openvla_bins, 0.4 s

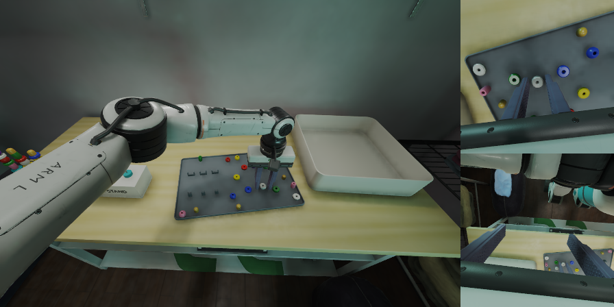R 292 96 118, 0 72 70, -99 -8 8, 128. L 116 110 587, 0 72 69, -100 0 1, 33. Base. Camera 506, 0 -72 -70

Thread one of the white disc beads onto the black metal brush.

128 128 128 128 128 128 255 128 128 128 128 128 128 0 128 128 128
